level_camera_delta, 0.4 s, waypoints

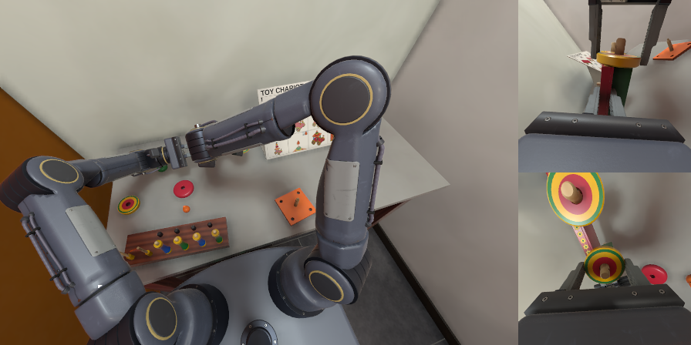R -170 504 442, -19 77 61, -3 62 -78, 72. L -210 545 490, 95 0 30, 23 64 -73, 17. Base. Camera 670, 0 82 57, 100 0 0

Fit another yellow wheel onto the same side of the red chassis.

R500500500500500500513 L500499500500500498483 B500500500
